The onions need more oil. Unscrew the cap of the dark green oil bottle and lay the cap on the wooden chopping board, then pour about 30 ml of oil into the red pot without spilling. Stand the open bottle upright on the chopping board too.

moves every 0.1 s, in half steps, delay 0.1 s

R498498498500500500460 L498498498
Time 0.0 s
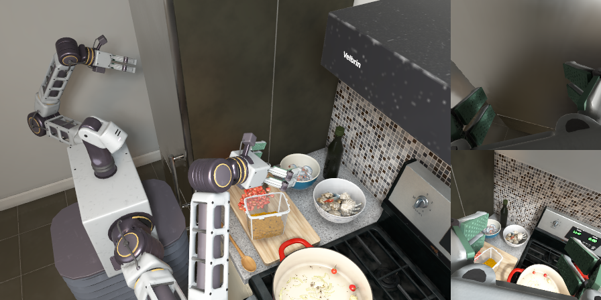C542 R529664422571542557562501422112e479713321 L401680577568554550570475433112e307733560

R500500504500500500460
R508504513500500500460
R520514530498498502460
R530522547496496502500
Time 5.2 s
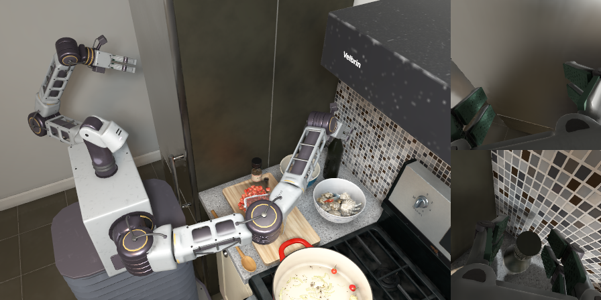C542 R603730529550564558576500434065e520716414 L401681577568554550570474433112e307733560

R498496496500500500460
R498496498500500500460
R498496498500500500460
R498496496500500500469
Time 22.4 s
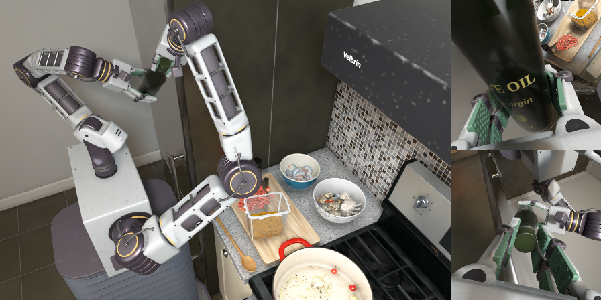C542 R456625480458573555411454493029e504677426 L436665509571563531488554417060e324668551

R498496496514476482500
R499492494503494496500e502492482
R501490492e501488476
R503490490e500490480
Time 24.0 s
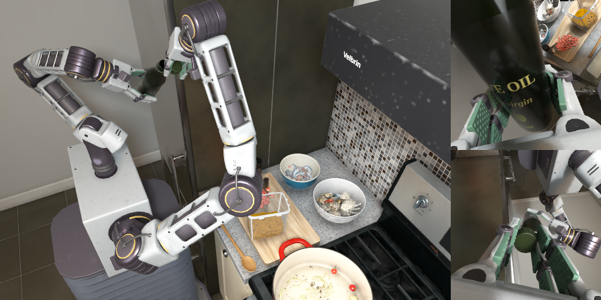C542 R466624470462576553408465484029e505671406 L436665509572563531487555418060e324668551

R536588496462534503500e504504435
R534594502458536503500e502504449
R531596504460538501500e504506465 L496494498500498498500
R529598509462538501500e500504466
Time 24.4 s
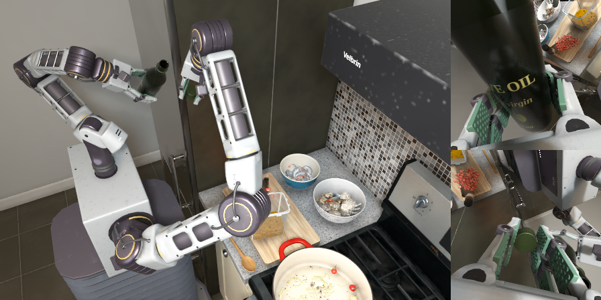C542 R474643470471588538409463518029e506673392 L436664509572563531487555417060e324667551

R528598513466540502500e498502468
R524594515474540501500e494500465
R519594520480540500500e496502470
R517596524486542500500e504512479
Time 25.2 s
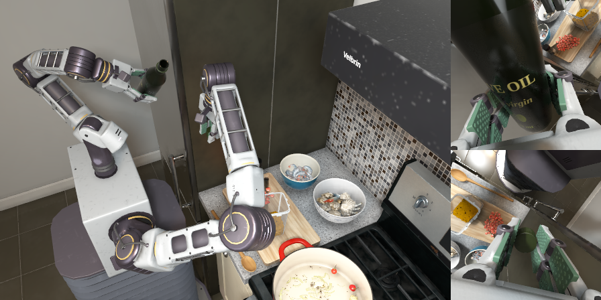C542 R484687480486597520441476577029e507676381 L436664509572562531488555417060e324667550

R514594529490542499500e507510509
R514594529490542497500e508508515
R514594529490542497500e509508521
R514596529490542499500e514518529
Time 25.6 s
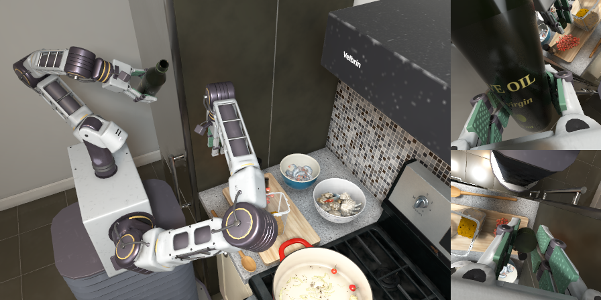C542 R488709487492599515469483594029e509678383 L436664509572562531488555417060e324667550

R514596529490542499500e516522534
R514596529492540499500e514518535
R514594529492538499500e511514537
R513596525494530499500e511518537
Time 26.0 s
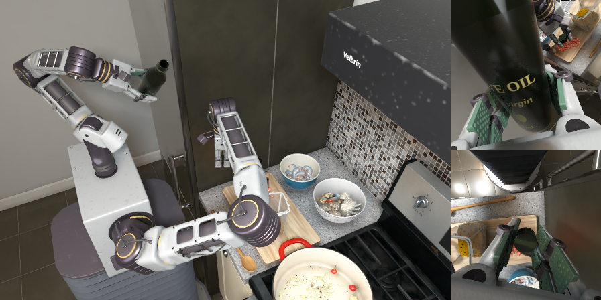C542 R492731494496600509500491600029e512682390 L436664509572562531488555417060e324667550

R513596523496522498500e512524535
R513596521498514498500e514530531
R512596519e514532529
R512586517
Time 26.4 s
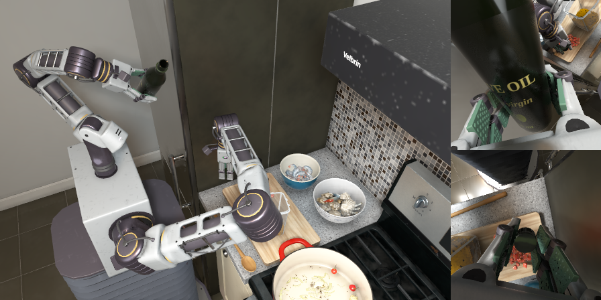C542 R495753500497600505515495599029e514687398 L436665509572562531488555417060e324667550

R510570513502500500500
R505550507
R502532504
R502512502
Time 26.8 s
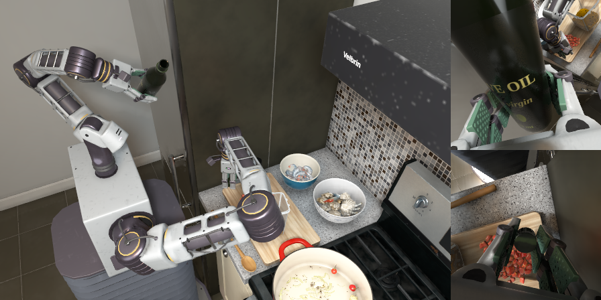C542 R497767503497600506515495599029e517693402 L436665509572562531488555417060e324667550

R500502498
hold
hold
hold
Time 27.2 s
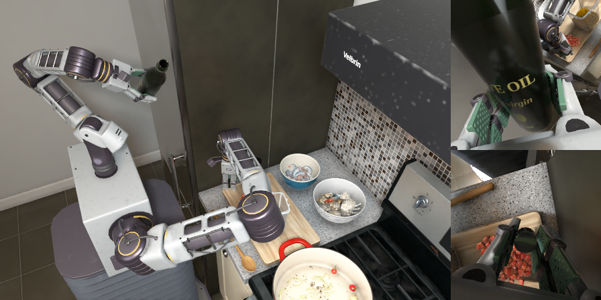C542 R497769503497600506515495599029e517694403 L436664509572562531488555417060e324667550

hold
R500496498
hold
R500496498
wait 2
R500508498
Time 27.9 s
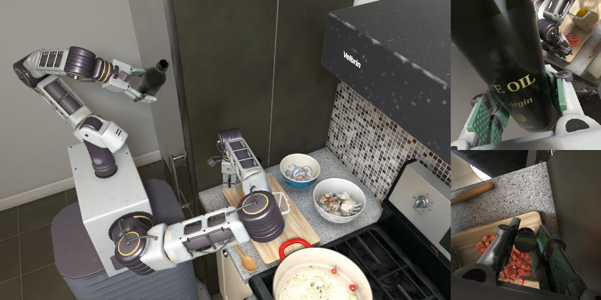C542 R497769503497600506515495599029e517694403 L436664509572562531488555417060e324667550

R500520498
R500532498
R502540498
R500538498
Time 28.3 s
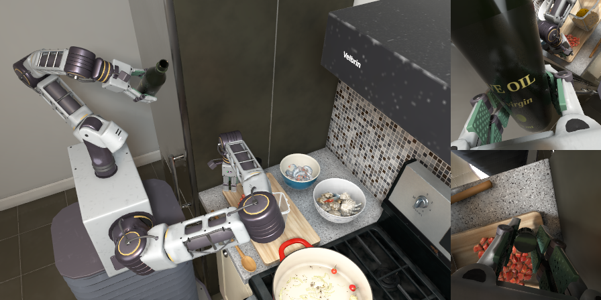C542 R498773503497600506515495599029e518696403 L436664509572562531488555417060e324667550

R500532498
R498520498e501504506
R498512496
hold
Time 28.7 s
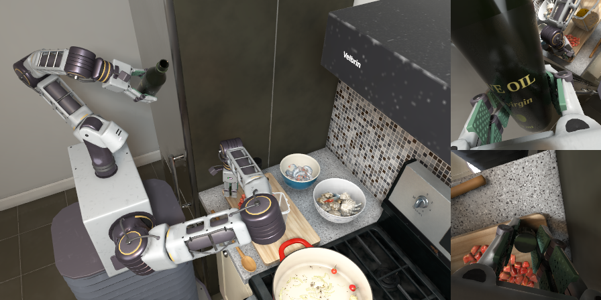C542 R498781503497600506515495599029e519699405 L436664509572562531488555417060e324667550

hold
hold
R500498498500500500516
hold
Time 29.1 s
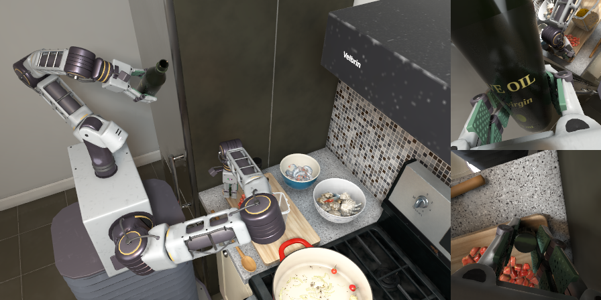C542 R498781503497600506515495599029e519699405 L436664509572562531488555417060e324667550

hold
hold
R500490498
R500478496
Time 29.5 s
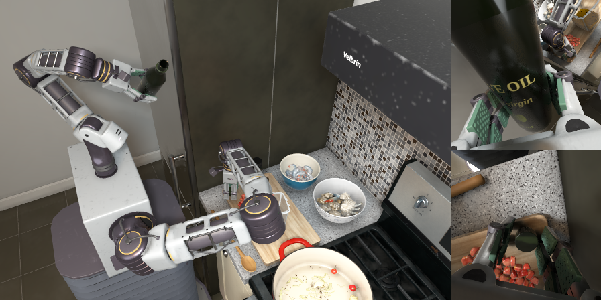C542 R498782503497600506515495599045e519699405 L436664509572562531488555417060e324667550

R497460492502500504500 L499498494
R493442489505500509500 L503506488498502500500
R486422484508498517540 L508516479498504500500
R479410478511498527540 L513526470496506500500
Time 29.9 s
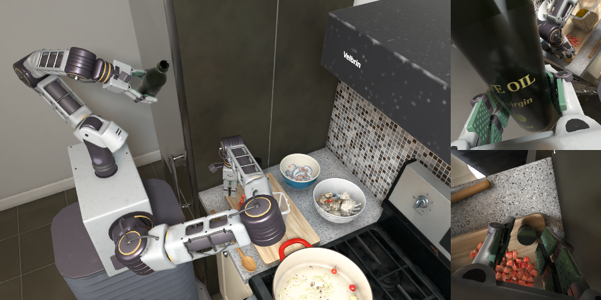C542 R497774502494600508515493599045e518697401 L436666509572563531487555417060e324667550

R475404473517498538540e502512429 L516536462494508501500
R468402470522498546535 L521546455494510501500
R466400468524496549500 L521546457494510501500
R466402468522496552500 L518540462494508501500
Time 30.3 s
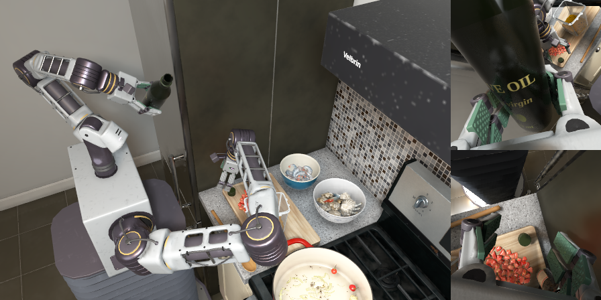C542 R492754497469593519516485598092e518699386 L440674502573564525483552416060e325665549

R466402470523496554500e497540442 L513530470494506499500
R464400470523496554500e494534448 L508520479496506498500
R464400470522496552500 L501510488
R464400470524498551500 L497500494498502500500
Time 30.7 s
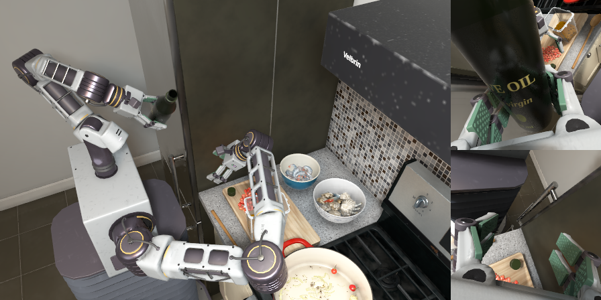C542 R485733490437570533521475595092e517707373 L444682495573565519478549416060e326664548

R466398472525498553500
R468398472523496554500e492536467
R469398474525496553500e493534473 Le506496503
R469396476525498553500e493538477
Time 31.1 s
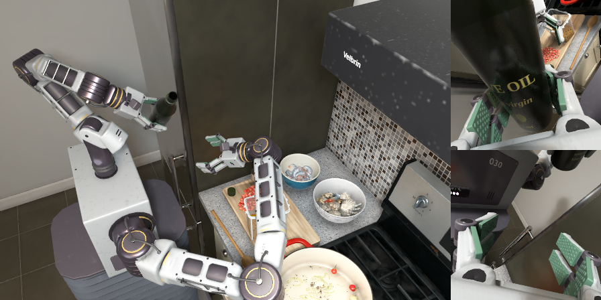C542 R478711484416536541530468590092e515715364 L444683494573566518477549416060e326664548

R469394478525498553500e493536479
R469396478525498553500
R471402479522498550500
R476414481519500544500
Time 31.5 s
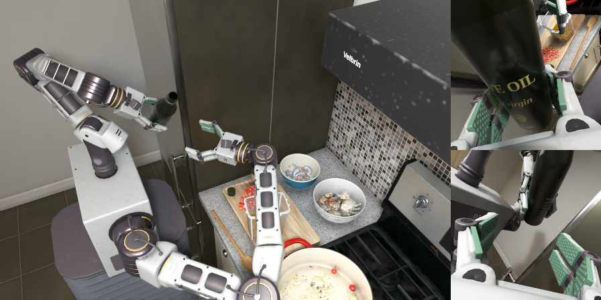C542 R472689479410494542542465584092e514722359 L444683494573565518477549416060e327663548

R482432486516500534500e498524498
R487452490511500525500
R491472495506500515500
R496490498503500508500
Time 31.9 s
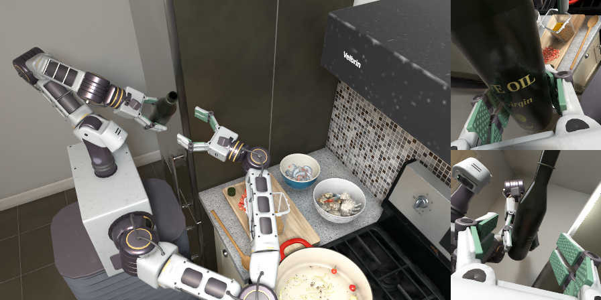C542 R468674475414467540550467580092e513727358 L444682494573565518477549416060e326662548

hold
hold
hold
hold
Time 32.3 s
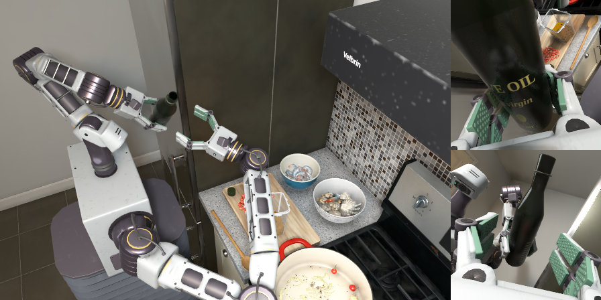C542 R468673475415464540551468580092e513728358 L444683494573565518477549416060e326662548

R494498501
hold
hold
hold
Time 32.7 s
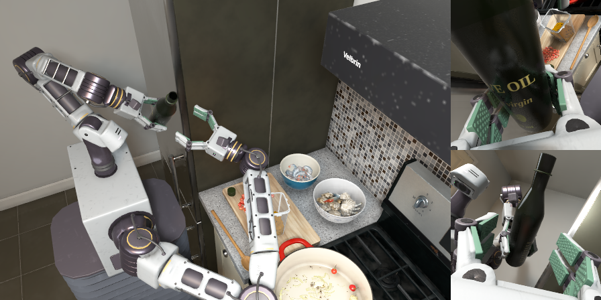C542 R467673475415464539551468580092e513728358 L444683494573565518477549416060e326662548

R490496503
R481492506
R467486512
R458482517
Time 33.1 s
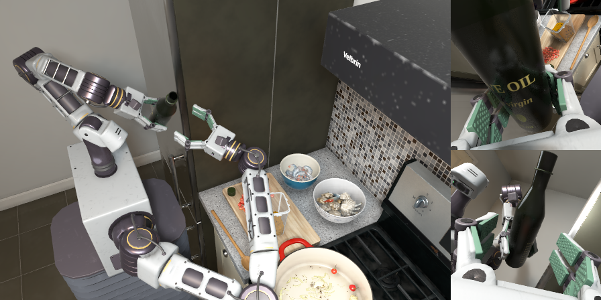C542 R466673476415464539551468580092e514728359 L444683494573565518477549416060e326662548

R448478522500500498500 L496496500
R442474523
R446476523
R454480518e510484531
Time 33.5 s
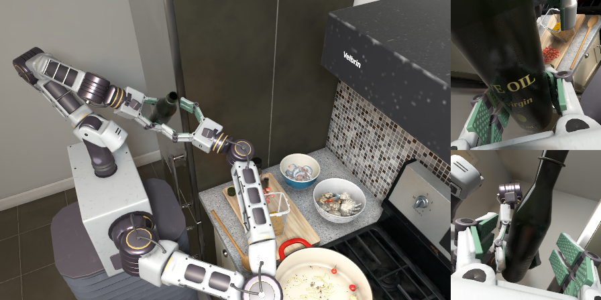C542 R455669481415465539550467580092e517727366 L444683495573565518477549416060e326662548

R465486512
R477490507
hold
R496496498
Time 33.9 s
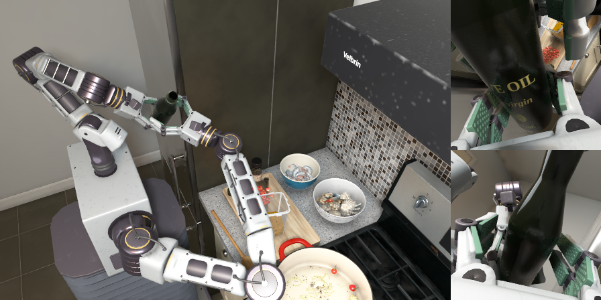C542 R448666484415465539550467580092e519725372 L444683495573565518477549416060e326662548

R498498498500500500460
R498498498500500500460
R498498498500500500460
R498496498500500500460
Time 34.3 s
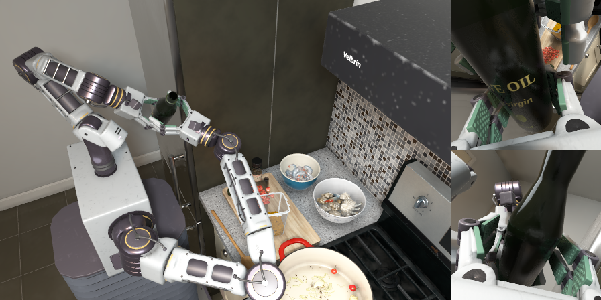C542 R448666484415465539551467580081e519725372 L444683495573565518477549416060e326662548

R496498498500500498460
R496498497500500500490
R496498497500498500490
R496498497500498500490
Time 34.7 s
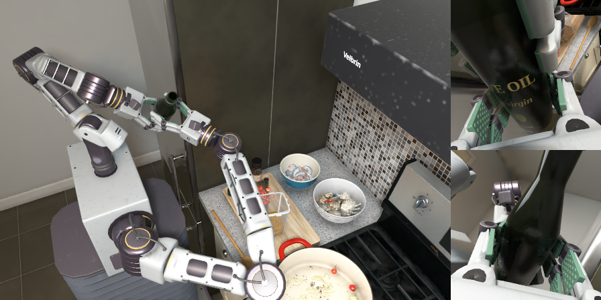C542 R448666484415465540551467579060e519725372 L444683494573565518477549416060e326662549

hold
hold
hold
hold
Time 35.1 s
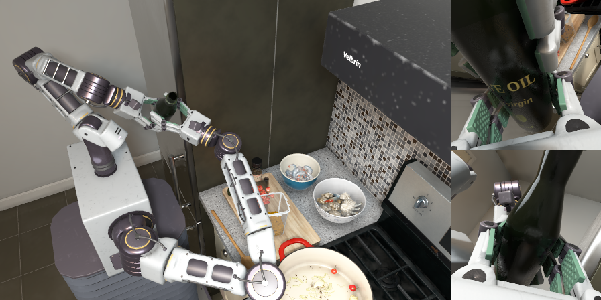C542 R448666484415465539551467579060e519725372 L444683494573565518477549416060e326662548

L498498500500500500522
hold
L498498498
R498494498500500500500 L498498498
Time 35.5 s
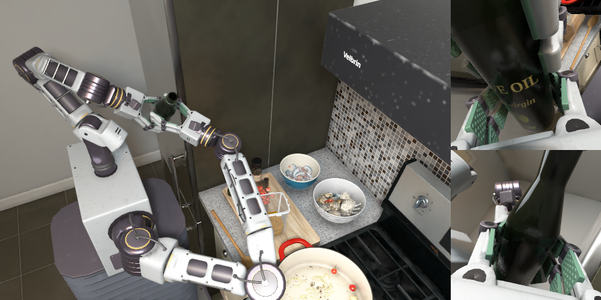C542 R448666484415465539550467580060e519725372 L444683495573565518477549416077e326662548

L492492497
L479482494
R502498496500502502500 L462466488
R509504489497504504500 L446452484
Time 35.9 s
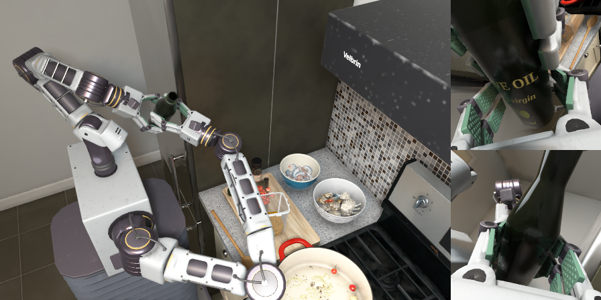C542 R448666484415465539550467580060e519724372 L442681494573566518477549416083e326663549

R523510477493506507500 L446452484
R542518463487508512500 L456462487
R557526453484510514500 L475476491
R564530448482512516500e448532406 L489488493
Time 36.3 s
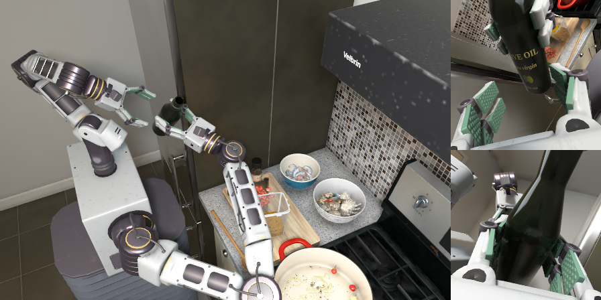C542 R454669480419464546556475579060e515726361 L432672492574565518477549416082e323666549

R566532448480512517500e441532408
R564534450480512517500
R563532452482512516500
R562534450480514517500
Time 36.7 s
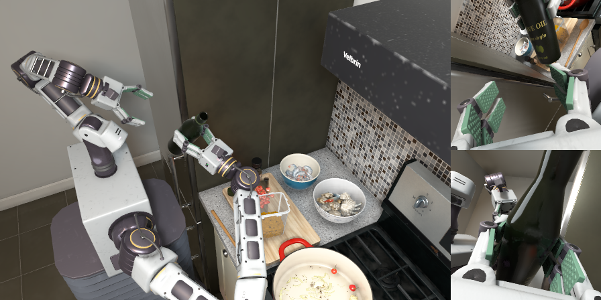C542 R469677468428463559565495576060e501730340 L431671491573565518477549416083e323666549

R564534450478514517500
R570536445478514519500
R574538443478514519500
R576538442476514519500
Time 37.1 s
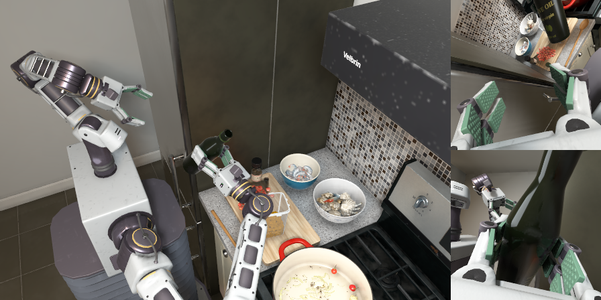C542 R483686457440465572572516568060e483723323 L430671491573565518477549416083e323666549

R578540442476516521500
R578540442476516521500
R576540442476516519500e449474482 L496498502
R573540441476516519500
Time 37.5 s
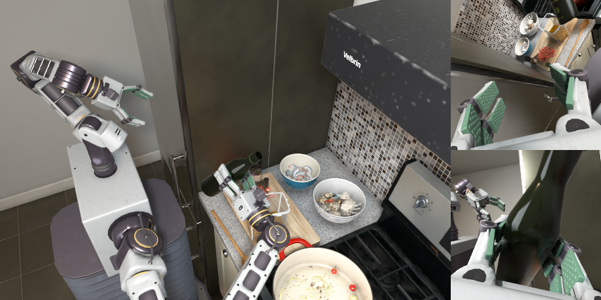C542 R501696443454471584575538554060e467714315 L431671491573566518477549416083e323666549

R571542437476516521500
R566542434474516521500
R562542430474516519500
R560544428474516519500
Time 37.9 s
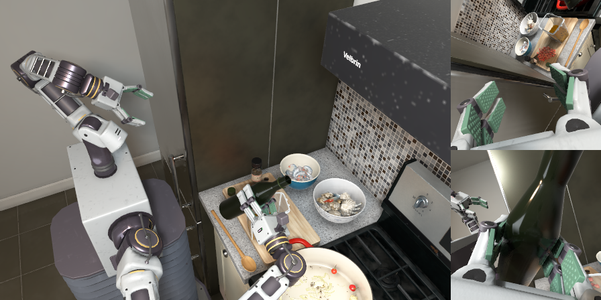C542 R517706429468482593573558536060e457708313 L431671491573566518477549416083e323666549

R562544426474516521500
R562544426474516521500
R560544426474516521500
R558544429474516521500
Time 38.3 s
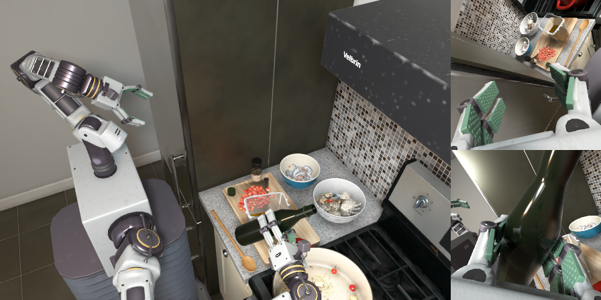C542 R530716412481497598566574515060e452703312 L431671491573565518477549416083e323666549

R554546431476516521500
R541546443481514524500
R527548456485510528500
R511550474492506531500
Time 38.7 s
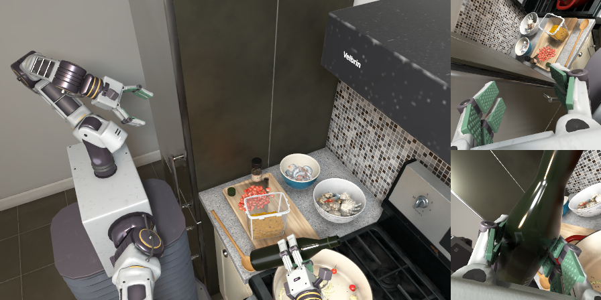C542 R542727397491511599553584495060e452700313 L431671491573565518477549416083e323666549

R497550488498504534500
R488548497502502534500
R484542502502500532500
R486530504503498528500
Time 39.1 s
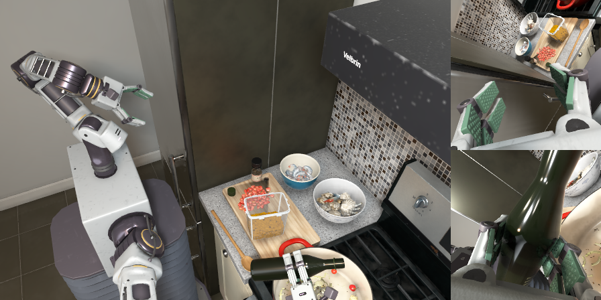C542 R543739394491512599531595492060e455700314 L431671491573566518477549416083e323666549

R490514503503500524500
R492502501502500518500
R494494501502500514500
R496490500501500510500
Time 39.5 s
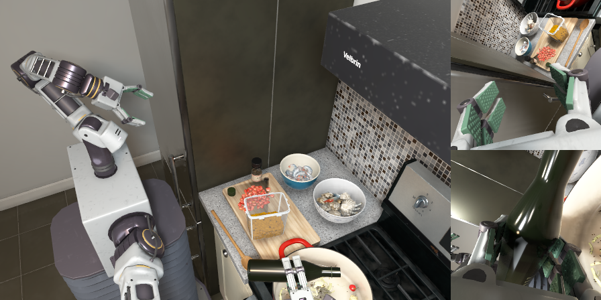C542 R541744394489508599514599494060e457701314 L431671491573566518477549416083e323666549

hold
R496492502500500502500
hold
R496494500
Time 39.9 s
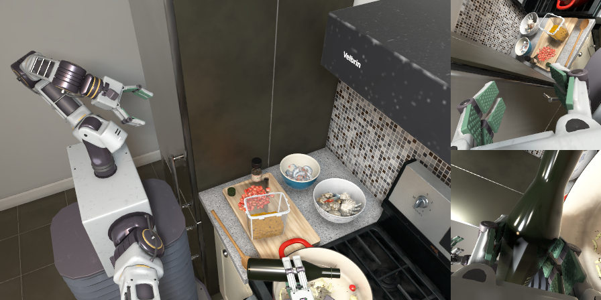C542 R541743394489507599510599494060e457701314 L431671491573565518477549416083e323666549

hold
hold
hold
R496494502
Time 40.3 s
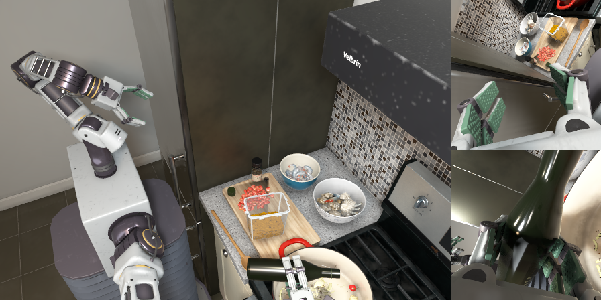C542 R541743394489507599509599494060e457701314 L431671491573565518477549416083e323666549

R496492502 L495498505
hold
R498492502
hold
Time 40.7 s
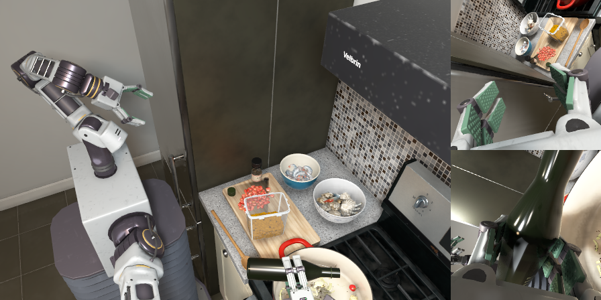C542 R541743394489507599510599494060e457701314 L431671491573566518477549416083e323667550

hold
L496498502
hold
hold
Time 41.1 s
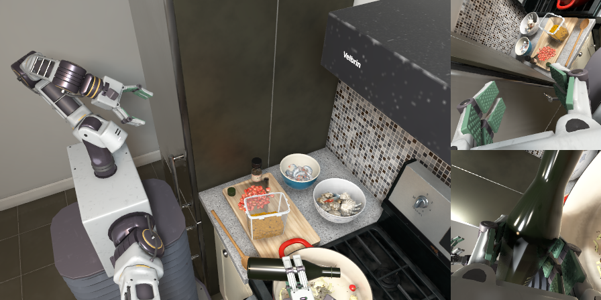C542 R541743394489507599510599494060e457701314 L431671491573565518477549416083e323667550

hold
hold
hold
hold
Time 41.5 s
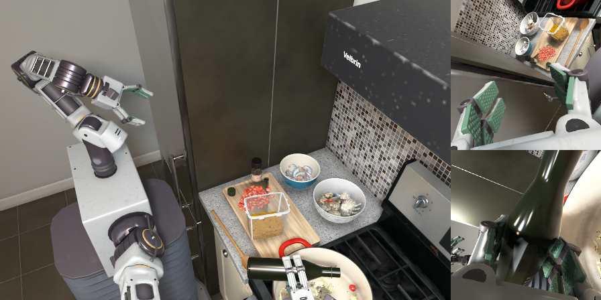C542 R541743394489507599510599494060e457701314 L431671491573566518477549416083e323667550

R496488500501500506500
R496484500501500510500
R496486502501500508500
hold
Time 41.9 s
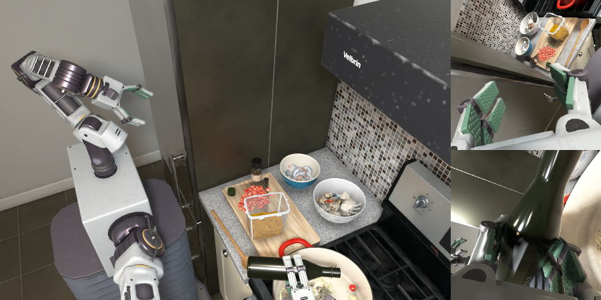C542 R541742394488506599506600495060e457701314 L431671491573566518477549416083e323667550

hold
hold
hold
R496494500
